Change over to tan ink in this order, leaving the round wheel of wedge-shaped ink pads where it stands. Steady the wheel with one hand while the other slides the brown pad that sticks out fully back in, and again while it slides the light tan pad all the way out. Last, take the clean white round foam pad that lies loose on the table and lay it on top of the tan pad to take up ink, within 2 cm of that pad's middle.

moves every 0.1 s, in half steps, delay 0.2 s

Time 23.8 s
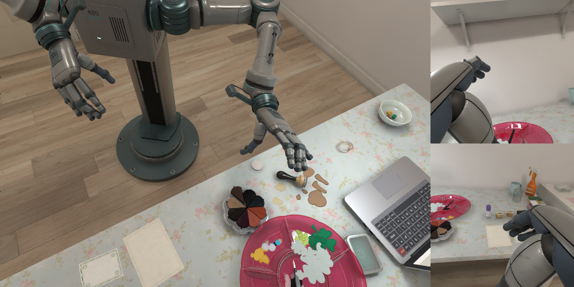C558 R435608351556582493507487401093t515490622i521603619m504605623r487605619l472601598e328565419 L528621317481558421453565559093t514536605i521369599m504368603r487367599l468376576e538612454

R539506478487486508500 L475500465497534486500
R538506479487486508500 L476502470500532486500
R536506481487486508500 L479502474503530485500e495484456
R538504479486486507500 L481502478505532484500
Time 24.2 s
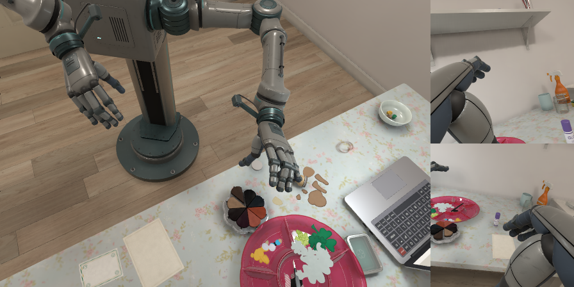C558 R443610347551585492520479404093t515490622i521603619m504605623r487605619l472601598e336565413 L522621308467558426477572566093t514536605i521369599m504368603r487367599l468376576e539611444

R539504478486486507500 L483504482509532482500
R539506478487486508500 L487504484510530481500
R538506479487486508500 L489500488512528482500
R539506480487486508500 L491498492513528480500e490526450
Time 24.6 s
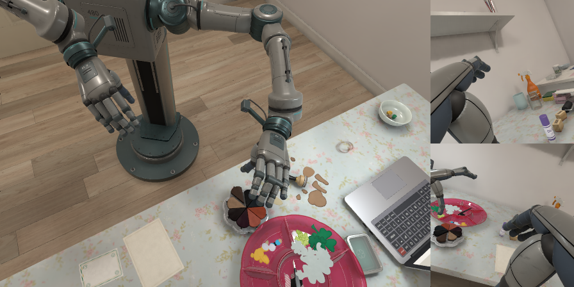C558 R452611341546588488533470410093t515490622i521603619m504605623r487605619l472601598e343566408 L517622303458568440507569572093t514536605i521369599m504368603r487367599l468376576e538610434

R540504479487486508500e522502488 L494498494515526477500e485516447
R539504478487486508500e537514484 L498498496518524476500e483506446
R539508478486486510500 L500494500519522474500
R540506479485486509500 L503488502520520473500
